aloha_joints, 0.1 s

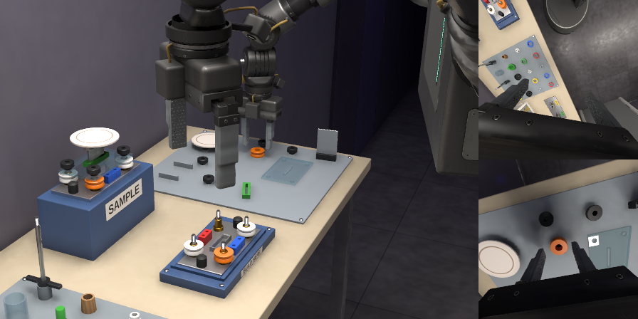R joints 84 61 -123 78 -52 5 35, 465 -563 36, 0 0 -100, -96 27 0, 51. L joints 147 47 -133 123 -73 31 -166, 419 360 400, 0 0 -100, -61 79 0, 110. Torso joints 898. Camera 267 1093 728, 13 -90 -41, -99 -15 1
[2.564, 0.827, -2.320, 2.148, -1.279, 0.547, -2.899, 1.00, 1.469, 1.062, -2.140, 1.356, -0.913, 0.083, 0.611, 0.47, 0.898]

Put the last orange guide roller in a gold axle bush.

[2.564, 0.827, -2.320, 2.147, -1.279, 0.547, -2.900, 1.00, 1.442, 1.050, -2.139, 1.338, -0.891, 0.083, 0.611, 0.47, 0.898]
